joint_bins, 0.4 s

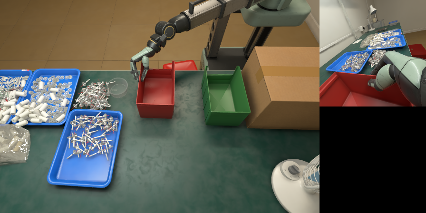R joints 58 88 146 156 23 -32 36, 586 -705 105, 76 0 -65, 1 -100 1, 0, tips 15 39 124, 20 51 126, 3 51 125, -12 50 122. Torso joints 490. Camera 1115 -603 759, -51 -2 -86, -1 100 -1

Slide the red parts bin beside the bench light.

115 128 117 117 116 131 144 0 128 128 128 128 128 128 128 128 128 128 128 128 128
